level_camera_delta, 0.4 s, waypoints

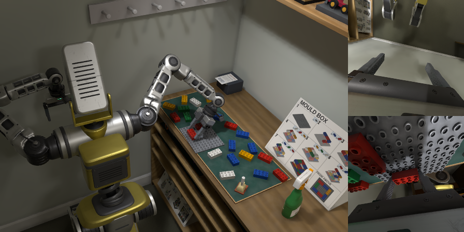R 133 1176 1334, -52 82 -23, 40 0 -92, 63. L -487 1041 1285, 0 100 0, -89 0 -46, 110. Base. Camera 1216, 2 63 78, 100 -3 0

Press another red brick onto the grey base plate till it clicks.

R499502499500500500490 L500500500 B500500500
